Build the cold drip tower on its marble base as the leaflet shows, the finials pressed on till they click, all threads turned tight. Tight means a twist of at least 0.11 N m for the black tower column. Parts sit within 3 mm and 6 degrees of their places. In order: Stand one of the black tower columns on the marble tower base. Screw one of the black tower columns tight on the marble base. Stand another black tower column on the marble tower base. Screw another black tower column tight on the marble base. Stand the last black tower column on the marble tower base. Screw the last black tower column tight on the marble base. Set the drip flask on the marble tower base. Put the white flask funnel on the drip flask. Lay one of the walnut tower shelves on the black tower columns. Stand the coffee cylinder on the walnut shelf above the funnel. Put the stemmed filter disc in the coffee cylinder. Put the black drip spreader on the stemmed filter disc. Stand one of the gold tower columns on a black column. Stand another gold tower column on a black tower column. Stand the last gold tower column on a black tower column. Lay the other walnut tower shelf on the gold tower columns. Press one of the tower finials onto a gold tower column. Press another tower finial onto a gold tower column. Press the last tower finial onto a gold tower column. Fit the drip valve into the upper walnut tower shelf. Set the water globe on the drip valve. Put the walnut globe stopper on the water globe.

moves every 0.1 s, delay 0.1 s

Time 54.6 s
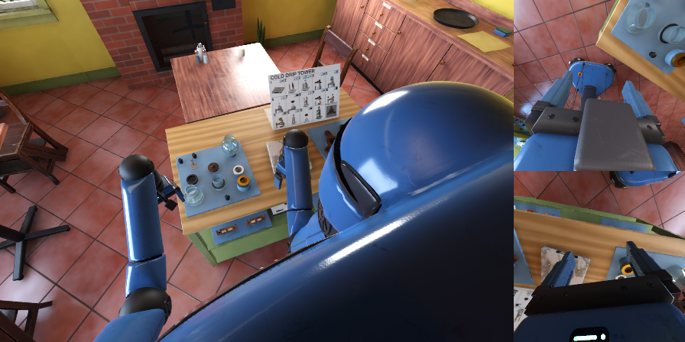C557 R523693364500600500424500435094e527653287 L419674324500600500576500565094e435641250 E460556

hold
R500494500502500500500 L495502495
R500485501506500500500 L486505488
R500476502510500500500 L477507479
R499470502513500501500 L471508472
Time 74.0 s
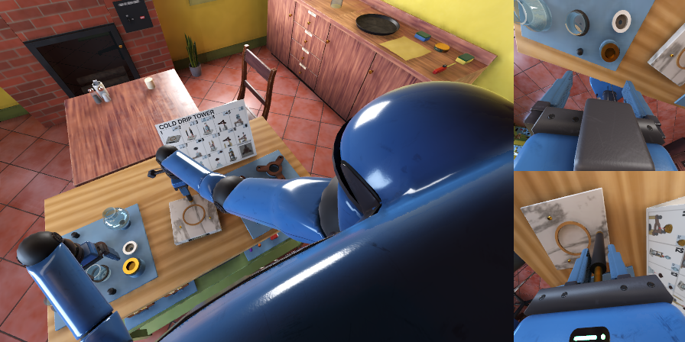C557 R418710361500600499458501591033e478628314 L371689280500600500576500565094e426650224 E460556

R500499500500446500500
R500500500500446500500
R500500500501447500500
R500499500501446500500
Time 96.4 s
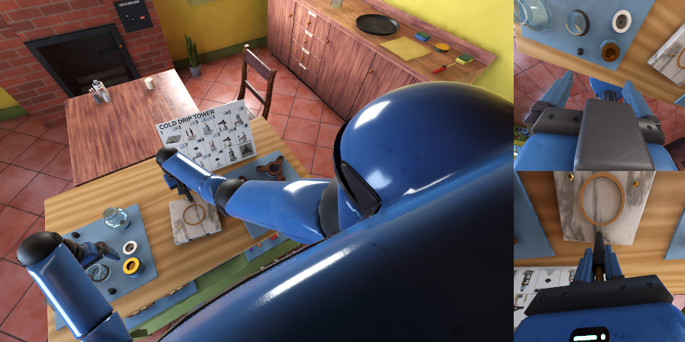C557 R417710361499600501418500443021e479630313 L371689280500600500576500565094e426650224 E460556

R500500500499501500514
hold
hold
hold
hold
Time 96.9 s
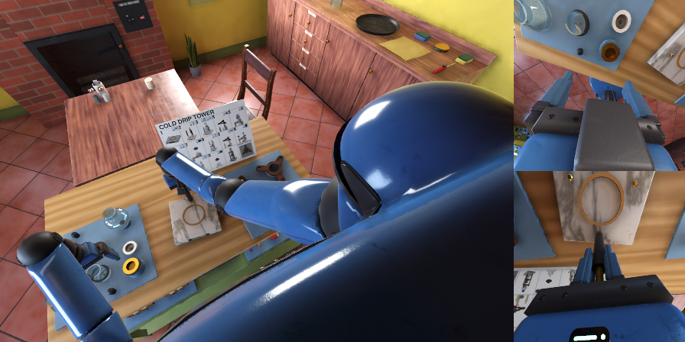C557 R417710361499600501418500443021e479630313 L371689280500600500576500565094e426650224 E460556

hold
R500497500
R500486500
R500473499
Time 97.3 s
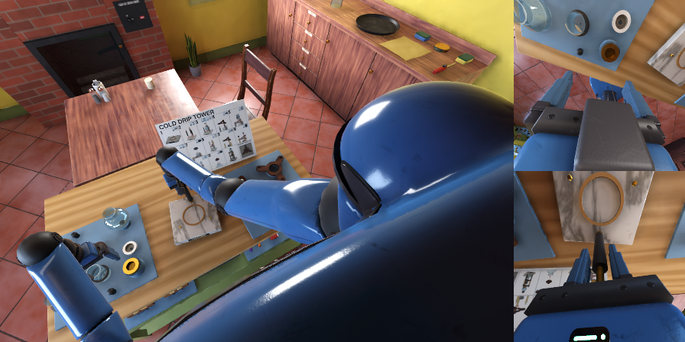C557 R417709361499600500417499444035e479630312 L371689280500600500576500565094e426650224 E460556

R500461499
R501453499
R501449500
R500449500499500500500
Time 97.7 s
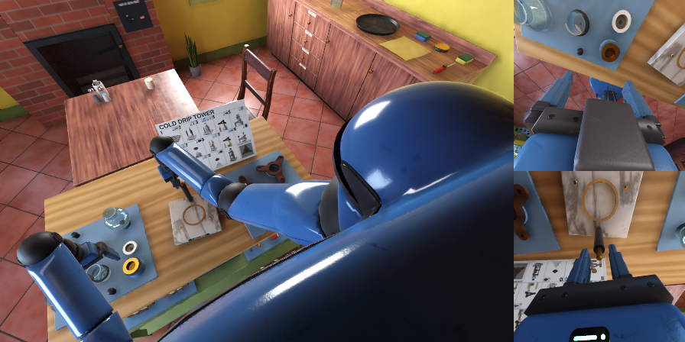C557 R417690361498600501417499444035e481633311 L371689280500600500576500565094e426650224 E460556

R500455500
R500464500
R500480500
R500494500
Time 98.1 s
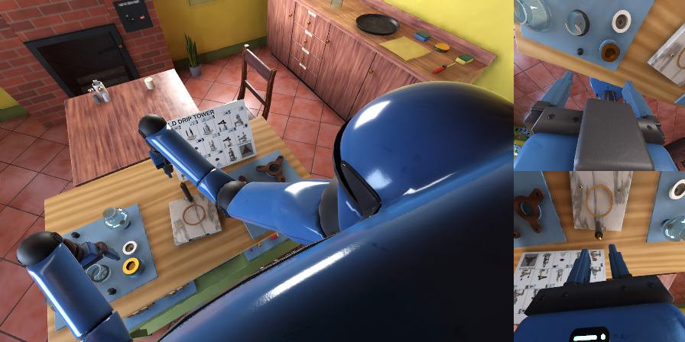C557 R417673361498600500417498444035e480631312 L371689280500600500576500565094e426650224 E460556

hold
hold
R500499500 B499502495
B498509481
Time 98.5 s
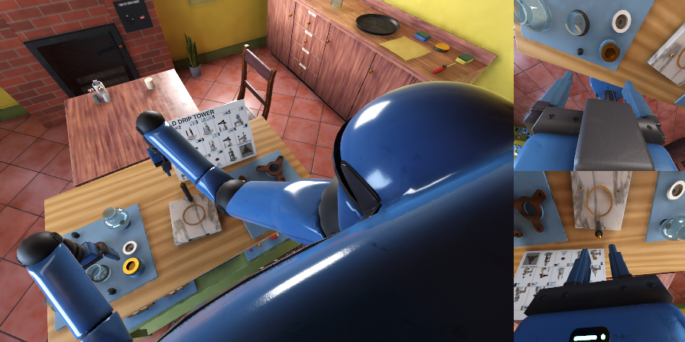C557 R417672361498600500417498444035e479631312 L371689280500600500576500565094e426650224 E460556

B497518464
B496524451
B496526446
B496524449
